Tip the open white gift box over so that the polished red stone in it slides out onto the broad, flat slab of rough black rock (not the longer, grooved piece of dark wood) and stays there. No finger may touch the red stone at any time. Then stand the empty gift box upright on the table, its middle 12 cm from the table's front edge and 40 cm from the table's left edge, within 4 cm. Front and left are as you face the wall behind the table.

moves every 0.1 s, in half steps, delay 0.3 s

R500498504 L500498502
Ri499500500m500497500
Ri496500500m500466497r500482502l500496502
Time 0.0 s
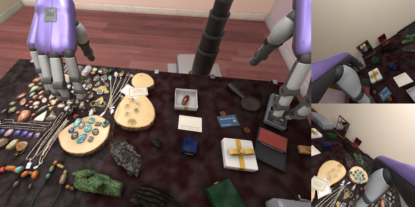C556 R436606356500600500499500400168t526482716i537682718m507683719r478684713l451681680e392526507 L583587327500600500501500600168t526518716i537318718m507317719r478316713l451319680e700542382

Ri493500499m501423474r501428488l503461511
R500498502i492500499m503406433r503398448l510407492
Ri494501499m503434426r504414407l513395443
Rm503473448r503462421l509434421 L500498504
Ri499500500m501494480r502493459l502483439
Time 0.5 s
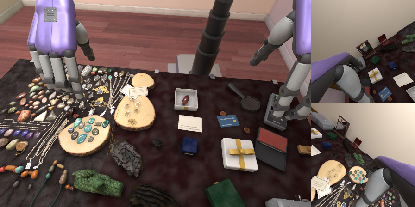C556 R436606356500600501499501400144t526482716i531682718m507622704r478632709l453654689e392526507 L583587327500600500501500600168t526518716i537318718m507317719r478316713l451319680e700542382

Rm501498489l500501477
Rm500500492r501500497l500503492
Rl501501495
Rl501500497
Rl501500498
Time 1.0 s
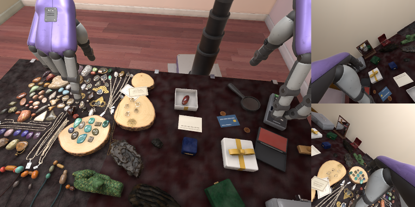C556 R436606356500600500499500400122t526481716i527683717m511576632r483570617l462567609e392526507 L583587327500600500501500600168t526518716i537318718m507317719r478316713l451319680e700542382

R504498504t500505501i499487502 L502498504
R514500503t500512501i499481502 L510496503e512498501
R532502503500500502500t500512501i500483501 L521494506e522480500
R561504504501500508500t500513500i500490500 L535492506e540476502
R585506505500502516500t500512500i500495500 L547490509e551490505
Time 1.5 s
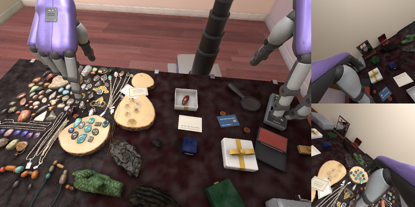C556 R436606356500600500499500400114t526485717i526674719m511576630r483570616l463568605e392526507 L583587327500600500501500600168t526518716i537318718m507317719r478316713l451319680e700542382

R601508503500502522500t500505501i500495501m500500499r499501499l500500499 L561488510e553502506
R607508503503500524500t500502500i500499500m501500500 L570488513e559510510
R605510501503500524500t500504500i500497500m500500499r500500499 L572490513e562510512
R601510501505500524500t500513500i500490500m500500496r500500496l501501497 L572488513
R601514503505500524500t500520501i501481501m500499494r500500495l501501495 L572488513
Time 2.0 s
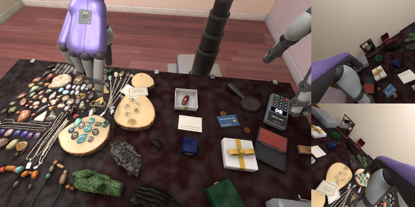C556 R456608357489599500496500400089t526501718i526658720m511576630r483570616l463568604e392536496 L595584329500600499501501600168t526518716i537318718m507317719r478316713l451319680e712536383

R599512500505500524500t500498500i500504500m500500502r500500501l500500501 L570486511
R597516502506500523500e587578348 L566488511
R597518502506500521500e593560355 L561488510
R599518502504500522500e598534359 L557490510
R603522503505500524500e602500357 L553492510
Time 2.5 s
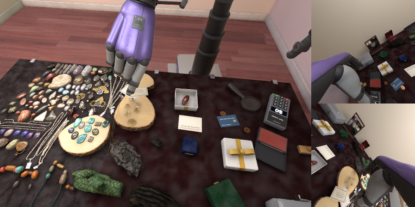C556 R481611357468595501494499400074t526512718i526651720m511576628r483570613l463569602e404559462 L615582332499600498501502600168t526518716i537318718m507317719r478316713l451319680e731538387

R597520502504500522500i500501500e599472367 L543492508
R575516502504500518500e577452395 L525494505
R553514502503500512500e558436421 L511496505
R542514502503500506500e550424436 L504496504
R539512504503500506500e546426445 L506496503
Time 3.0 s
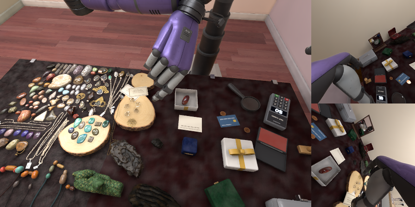C556 R506617357449586504492500400086t526505718i526659720m511576630r483570615l462569604e427564427 L629580333499600499501501600168t526518716i537318718m507317719r478316713l451319680e745538392

R549514505503500508500e570426436 L508498503
R565524503503500512500e596424423
R573528502503500514500e622426421 L500498502
R575532502503502514500e629442430
R573536504503502514500e631464442
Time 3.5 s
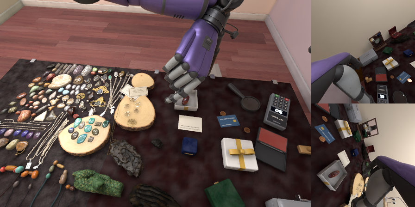C556 R518622358440580505491499400086t526505718i526659720m511576630r483570615l462569604e444544407 L630579334500600500501500600168t526518716i537318718m507317719r478316713l451319680e747537393

R569538505501500512500e624476455
R561540506501500506500e607474469
R549534505e580472481
R532524503e547480491
R519514504e514488497
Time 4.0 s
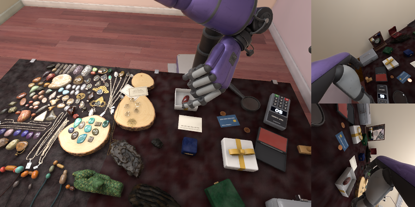C556 R537632358427568508488500401086t526505718i526659720m511576630r483570615l462569604e481530389 L630580334500600500501500600168t526518716i537318718m507317719r478316713l451319680e746537393

hold
R502498502500498496500
hold
R500500504
hold
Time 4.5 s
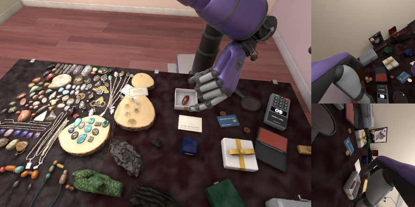C556 R543637358428569508489500401086t526505718i526659720m511576630r483570615l462569604e495524385 L630580334500600500501500600168t526518716i537318718m507317719r478316713l451319680e746538393

hold
R501498506
L499496506
hold
hold
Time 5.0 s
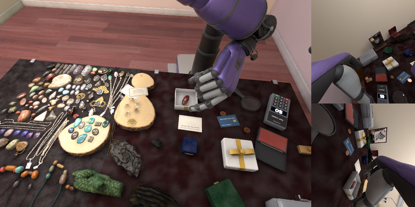C556 R543637358429570507489500401086t527505718i526659720m511576630r483570615l462569604e494524385 L630579334500600500501500600168t526518716i537318718m507317719r478316713l451319680e746537393

L500498502
R500500502t500502500i500499500
R498508502t500504500i500496500
R498520502t500504500
R496532502t500504500i500496500
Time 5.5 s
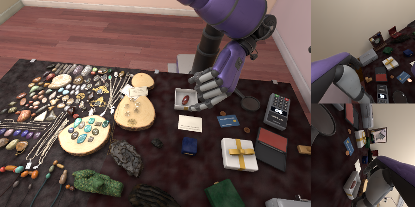C556 R543637358429570507489500401086t526505718i526659720m511576630r483570615l462569604e494524385 L630579334500600500501500600168t526518716i537318718m507317719r478316713l451319680e746537393

R496540502t500504500i500496500
R498534502t500504500i500496500
R498524504t500504500i500496500e506518499
R500512504t499504500i500496500
Rt499504500i500496500
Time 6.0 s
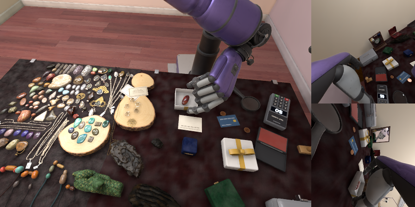C556 R542645358428569508489500401077t527511718i526653720m511576630r483570615l462569604e495529385 L630579334500600500501500600168t526518716i537318718m507317719r478316713l451319680e746537393

R500500502t500504500i500496500
Rt500504500i500496500
Rt500504500i500496500
Rt500504500i500495500
Rt500504500i500496500
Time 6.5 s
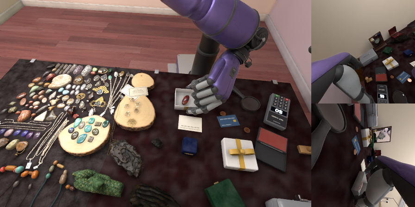C556 R542648358428569508489500401068t526517718i526646720m511576630r483570615l462569604e496531385 L630579334500600500501500600168t526518716i537318718m507317719r478316713l451319680e747537393

Rt500501500i500499500
Rt500505500i500495500m500500497r500500498l501500498
Rt501509499i501491499m500499494r500500495l501501495
Rt501511499i501489499r500500495l502501495
Rt500512499i501488499m500500494r500500495l501501496
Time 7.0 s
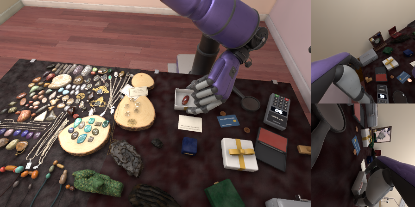C556 R542648358429570507489500401065t526519718i526644720m511576630r483570615l462569604e495531385 L630579334500600500501500600168t526518716i537318718m507317719r478316713l451319680e747537393

R500494504t500513499m500500494r500501495l501501496
R500488504m500500494r500501495l501501496
R500476502m500500495r500501495l500501496
R500464502m500500495r499501495l500501496
R500456502m501500495r499501495l500501496e502458500
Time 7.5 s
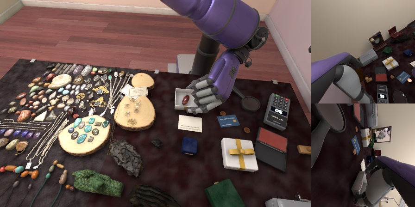C556 R542647358429570507489500401062t527521717i527642719m511576620r483571607l463570597e495531385 L630579334500600500501500600168t526518716i537318718m507317719r478316713l451319680e746537393

R500454502m501501495r499501496l500501496e516440500 Le496504498
R502462502r500502497l500501497e514454501
R504470500m500502497l500501498 Le498502500
R501492506m499502498r500503498e506502499
R500492498500500502500e502508500 Le498502500
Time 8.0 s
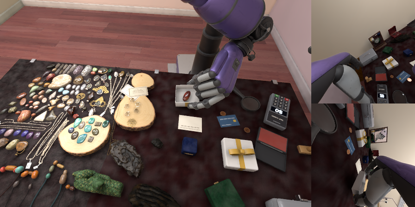C556 R542637358429570506490499401062t527521717i527642719m512576612r483572600l462572590e495521386 L630579334500600500501500600168t526518716i537318718m507317719r478316713l451319680e746537393

hold
hold
R497486488
R490480483
R476472462
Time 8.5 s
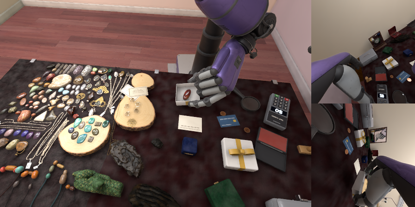C556 R542636358428569507490500401063t527521717i527642719m511579610r483575598l462573589e496518386 L630580334500600500501500600168t526519716i537318718m507317719r478316713l451319680e747537393

R464466443500502498500
R456456428497506492500e447474516
R452452425492508485500e438472521
R448454425488512477500e420480527
R446460427485516473500e415492529
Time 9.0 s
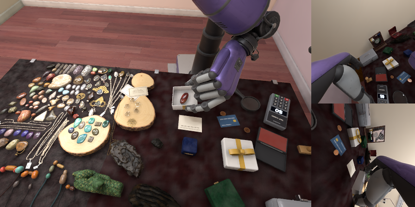C556 R535628345430570509487500401063t527521717i527642719m511579610r483575598l462573589e487511388 L630580334500600500501500600168t526519716i537318718m507317719r478316713l451319680e747536393

R444464425485518471500e423502528
R444466427485518471500e423508530
R440472430483518472500e432518527
R438478430481518472500e436524527
R438484430483516474500e446524524
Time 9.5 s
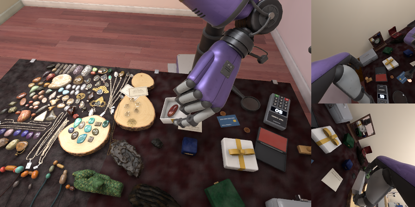C556 R522618324450586512471496404063t527521717i527642719m511579610r483575598l462573589e465506397 L630579334500600500501500600168t526519716i537318718m507317719r478316713l451319680e747536393

R439488432483516474500e450526523
R439492434481518472500e456532521
R437498436481518472500
R435506438483518474500
R437510440481518474500
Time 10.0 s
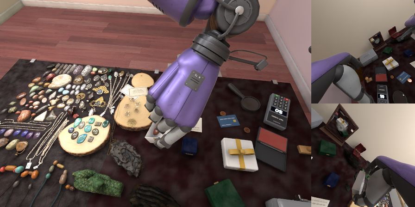C556 R508615306472596508456495411063t527521717i527642719m511579610r483575598l462573589e451508404 L630579334500600500501500600168t526519716i537318718m507317719r478316713l451319680e747536393

R440516446481518474500e471542515
R440520450481518474500
R447524455484516478500
R458528462486512483500
R475522474
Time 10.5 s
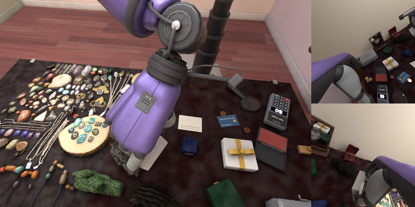C556 R493619288498600499440498420063t526521717i527642719m511579610r483575598l462573589e439516412 L630579334500600500501500600168t526519716i537318718m507317719r478316713l451319680e747536393

R486512485492504499500
hold
R500498500
R500498502
hold
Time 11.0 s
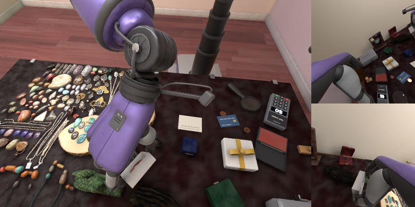C556 R486625279509599493434500425063t526521717i527642719m511579610r483575598l462573589e435523414 L630579334500600500501500600168t526519716i537318718m507317719r478316713l451319680e747536393

hold
hold
R500496504
R502494504
hold
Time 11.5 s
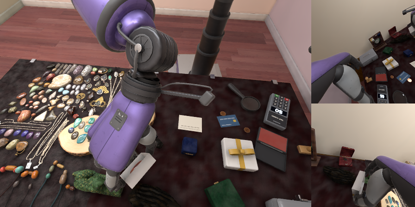C556 R486625279508599491434499425063t526521717i527642719m511579610r483575598l462573589e434523414 L630579334500600500501500600168t526519716i537318718m507317719r478316713l451319680e747536393

hold
hold
R496498504498500496500
R493498509493500493500
R485504514487500487500e478522518
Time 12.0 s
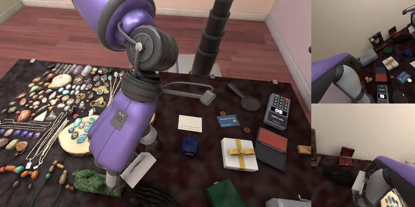C556 R486624279508599491434499425063t526521717i527642719m511579610r483575598l462573589e434523414 L630579334500600500501500600168t526519716i537318718m507317719r478316713l451319680e747536393

R482512518482500480500e463528534
R478520522479500476500
R476518525477500474500
R477516527479500474500
R478508522479500474500
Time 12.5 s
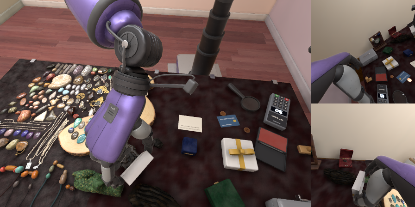C556 R483626281521595478433498425063t526521717i527642719m511579610r483575598l462573589e423527425 L630579334500600500501500600168t526519716i537318718m507317719r478316713l451319680e747536393

R478502520479500474500
R478502522479500474500
R480504520481500476500
R484506518484500480500
R489502513488500485500
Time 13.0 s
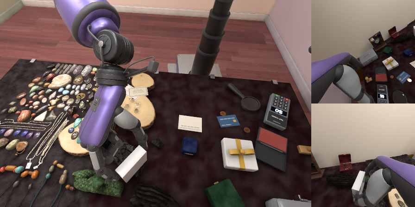C556 R479628285539584462433498426063t526521717i526642719m511579610r483575598l461573589e412535440 L630579334500600500501500600168t526519716i537318718m507317719r478316713l451319680e747536393

R495500509493500491500
R498498504
hold
hold
hold
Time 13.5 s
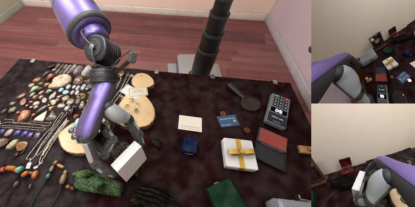C556 R477628288551573454433499425063t526521717i526642719m511579610r483575598l461573589e405542452 L630579334500600500501500600168t526519716i537318718m507317719r478316713l451319680e747536393

hold
hold
hold
R500498500
hold
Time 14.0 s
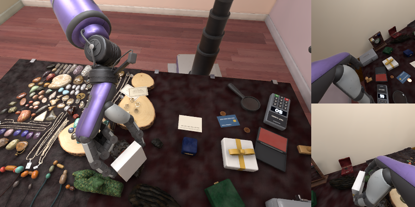C556 R477629288550573454433499426063t526521717i526642719m511579610r483575598l461573589e405542452 L630579334500600500501500600168t526519716i537318718m507317719r478316713l451319680e747536393

hold
R498498504
hold
R502492502
R506480497
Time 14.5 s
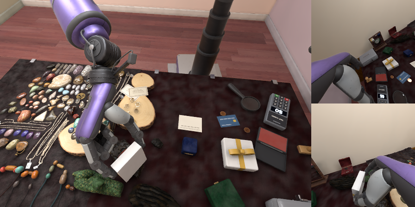C556 R477629287550573454433499426063t526521717i526642719m511579610r483575598l461573589e406542452 L630579334500600500501500600168t526519716i537318718m507317719r478316713l451319680e747536393

R518458496500498504500e518484462
R534434496503496510500e520468458
R555426502506492519500e527462447
R572432513507488527500e534460438
R581452528510486533500e537464436
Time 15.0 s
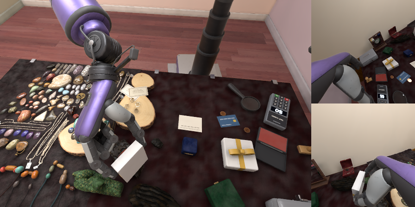C556 R479623286550574454434498425063t526521717i526642719m511579610r483575598l461573589e406540451 L630579334500600500501500600168t526519716i537318718m507317719r478316713l451319680e747536393

R582468538510484533500e541466433
R585482547512482533500
R582496554512484533500
R582496552509484531500
R582504558511482531500e559474427
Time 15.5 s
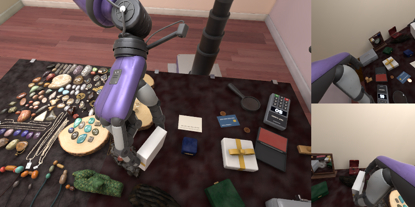C556 R497610293532587463444486418063t526521717i526642719m511579610r483575598l461573589e411529442 L630579334500600500501500600168t526519716i537318718m507317719r478316713l451319680e747536393

R582508558514482533500e566470423
R581510558512484533500e570474422
R579514562514484533500e576480424
R577514562514484533500t502512500r499501499e582480423
R577514562514484533500e587480425
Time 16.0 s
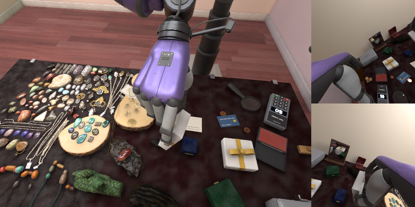C556 R517611308508596473461478410063t526521717i526642719m511579610r483575598l461573589e421522428 L630579334500600500501500600168t526519716i537318718m507317719r478316713l451319680e747536393

R577514562512484533500e599482423
R575518564514484535500e607486424
R575516562512484533500e609484430
R574522569514484533500e612492436
R571518565512484533500e618496439
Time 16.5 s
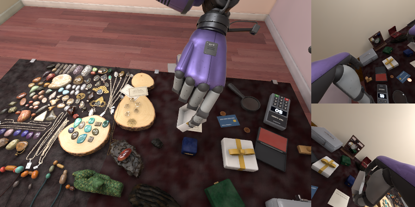C556 R536615325481596480481477405063t527521718i526642719m511579610r482575598l461573589e441515410 L630579334500600500501500600168t526519716i537318718m507317719r478316713l451319680e747536393

R570520569512486535500e627502442
R571516567510486533500e629502450
R568528571514486533500e628514458
R563528568512486533500e623518465
R561528568512486533500t499512499e626524473 Le496510498
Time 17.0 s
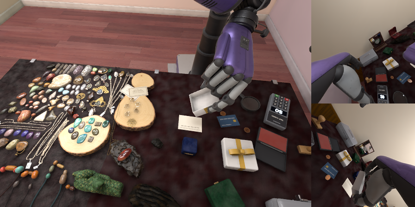C556 R555620345452586484503483401063t527521718i526642719m511579610r482575598l461573589e479511391 L630579334500600500501500600168t526519716i537318718m507317719r478316713l451319680e747536393

R562534572510484533500e626530479
R560552572511486529500e619546485
R557556562508490523500e610554492
R546562559508494515500
R533560543503496506500e536584498
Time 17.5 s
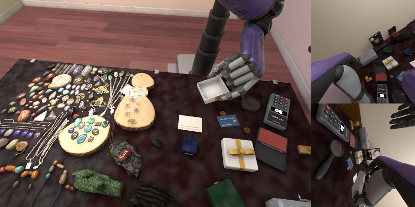C556 R570629362430569482520495402063t527521718i527642719m511579610r482575598l461573589e514517384 L630579334500600500501500600168t526519716i537317718m507317719r478316713l451319680e747537393

R519556524e498586498
R507546511
R503528506
R503512506e482524500
R500506504e480524500
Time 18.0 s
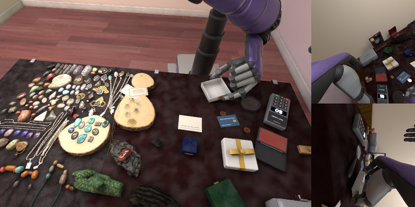C556 R578644371425564482522499403063t526521718i527642719m511579610r482575598l461573589e528536384 L630580334500600500501500600168t526519716i537317718m507317719r478316713l451319680e747537393

R498504502
hold
hold
hold
R500500502
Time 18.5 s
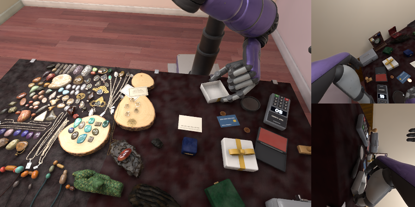C556 R578647372426564482523499403063t526521718i526642719m511579610r482575598l461573589e527540384 L630580334500600500501500600168t526519716i537317718m507317719r478316713l451319680e747537393

Rt501509500i500491500
Rt500503500i500497500
Rt500499500i500501500l500500501
Rt500498500i500502500l500500501
Rt500497500i500503500l501500500
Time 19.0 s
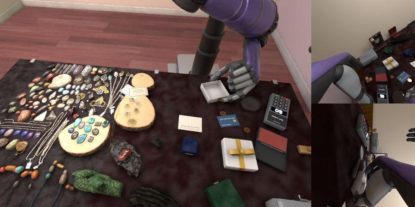C556 R578647372426564482523499403064t526521718i526642719m511579610r482575598l461573589e527539384 L630579334500600500501500600168t526519716i537317718m507317719r478316713l451319680e747537393

Rt500496500i500504500l501500500
Rt501489500i501511500m500498509r500497507l501497506
Rt501484500i501516500m500499510r500498506l501498505
Ri500513500m500499510r500497512l502497510
Rt500494500m500500510l501499506
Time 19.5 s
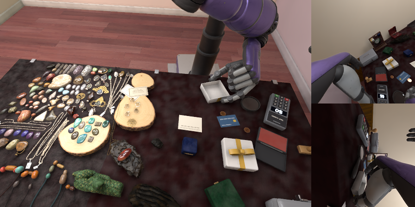C556 R578647372426565482523499403073t526514718i526649719m511578612r482574599l461572590e526540384 L630579334500600500501500600168t526519716i537317718m507317719r478316713l451319680e747537393

Rm500499509r500500506l500500505
Rm500499507r500500504l501500503
Rr500500504l501500503
hold
Rr500499502l501499502
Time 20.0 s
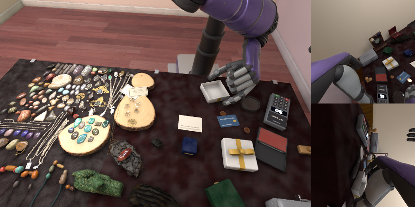C556 R578647372426565482523499403091t526502718i526662719m511576627r482572611l461570600e526540384 L630579334500600500501500600168t526519716i537317718m507317719r478316713l451319680e747537393

R500492502
R500486502m500501501r500499501l501499501
R502474504e496478498
R504462504e504464500
R513446505e506450499
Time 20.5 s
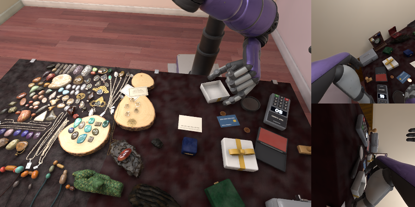C556 R578646372426565482523499403091t526502718i526662719m511576629r483571615l463568604e526539384 L630579334500600500501500600168t526519716i537317718m507317719r478316713l451319680e747537393

R519438506e516442502
R527430509500500502500e523438504
R533428511e529436507
R531436509e525448507 Le494506499
R529448507e519462506
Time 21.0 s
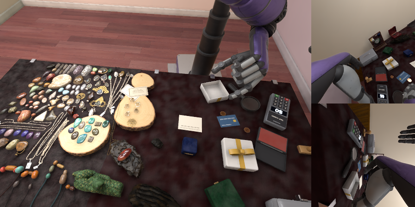C556 R581633373426565481523499403091t526502718i526662719m511577630r483570616l463568604e529528384 L630579334500600500501500600168t526519716i537317718m507317719r478316713l451319680e747536393

R519468506e511478505 Le496510498
R510480503e506486503
R505490506
hold
hold
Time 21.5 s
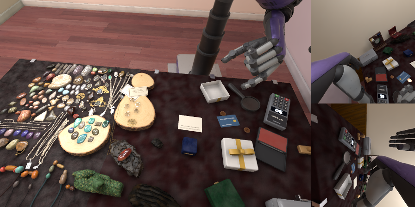C556 R588620374426565482523499403091t526502718i526662719m511577630r483570616l463568604e536514386 L630579334500600500501500600168t526519716i537317718m507317719r478316713l451319680e747536393

R500500502
hold
hold
hold
hold
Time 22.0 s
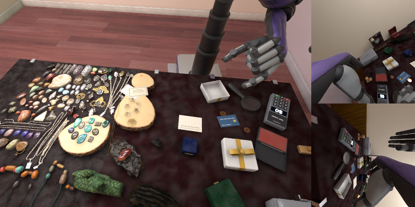C556 R588619374426564482523499403091t526502718i526662719m511577630r483570616l463568604e536513386 L630579334500600500501500600168t526519716i537317718m507317719r478316713l451319680e747536393

hold
hold
hold
hold
hold
